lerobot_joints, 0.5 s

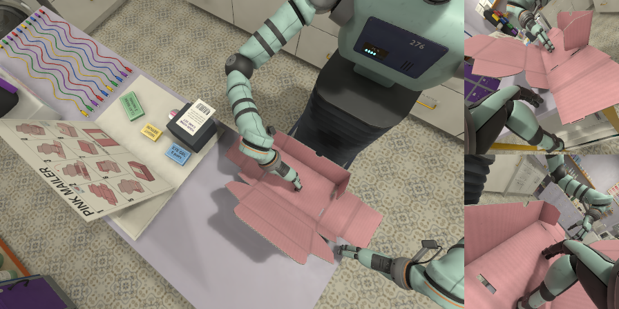R joints 59 36 -42 90 109 -87 -16, 503 -45 863, 1 2 -100, -3 100 2, 81, tips 13 -8 103, 18 89 104, 3 89 105. L joints 51 47 -23 81 112 -96 -16, 567 235 873, -1 1 -100, -35 94 2, 70, tips 13 2 104, 18 -81 105, 3 -81 105. Torso joints 211. Base. Camera 698 -23 1591, -21 -26 -94, -61 79 -9
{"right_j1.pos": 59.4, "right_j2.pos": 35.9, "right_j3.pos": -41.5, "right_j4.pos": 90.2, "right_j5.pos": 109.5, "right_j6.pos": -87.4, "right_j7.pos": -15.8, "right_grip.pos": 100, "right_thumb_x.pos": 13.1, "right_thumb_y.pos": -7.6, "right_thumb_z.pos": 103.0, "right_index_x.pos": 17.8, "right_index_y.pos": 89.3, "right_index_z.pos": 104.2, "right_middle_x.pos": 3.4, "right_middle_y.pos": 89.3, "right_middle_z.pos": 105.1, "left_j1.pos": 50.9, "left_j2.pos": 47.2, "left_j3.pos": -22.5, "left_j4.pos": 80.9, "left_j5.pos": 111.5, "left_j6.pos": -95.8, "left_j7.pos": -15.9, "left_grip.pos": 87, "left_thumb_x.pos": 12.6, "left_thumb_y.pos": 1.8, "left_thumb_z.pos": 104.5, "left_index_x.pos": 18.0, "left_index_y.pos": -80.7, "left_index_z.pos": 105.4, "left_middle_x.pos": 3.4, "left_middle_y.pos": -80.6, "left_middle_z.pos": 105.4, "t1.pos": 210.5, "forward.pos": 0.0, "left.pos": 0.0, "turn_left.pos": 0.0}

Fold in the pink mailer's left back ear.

{"right_j1.pos": 59.2, "right_j2.pos": 35.9, "right_j3.pos": -41.9, "right_j4.pos": 90.0, "right_j5.pos": 108.8, "right_j6.pos": -87.4, "right_j7.pos": -15.6, "right_grip.pos": 86, "right_thumb_x.pos": 12.4, "right_thumb_y.pos": -5.3, "right_thumb_z.pos": 103.0, "right_index_x.pos": 17.8, "right_index_y.pos": 89.0, "right_index_z.pos": 104.3, "right_middle_x.pos": 3.4, "right_middle_y.pos": 83.3, "right_middle_z.pos": 106.2, "left_j1.pos": 52.9, "left_j2.pos": 45.0, "left_j3.pos": -25.6, "left_j4.pos": 83.5, "left_j5.pos": 109.8, "left_j6.pos": -94.8, "left_j7.pos": -10.2, "left_grip.pos": 87, "left_thumb_x.pos": 12.5, "left_thumb_y.pos": 1.9, "left_thumb_z.pos": 104.9, "left_index_x.pos": 17.7, "left_index_y.pos": -80.9, "left_index_z.pos": 105.8, "left_middle_x.pos": 3.4, "left_middle_y.pos": -80.2, "left_middle_z.pos": 105.4, "t1.pos": 210.2, "forward.pos": 0.1, "left.pos": 0.1, "turn_left.pos": 0.0}
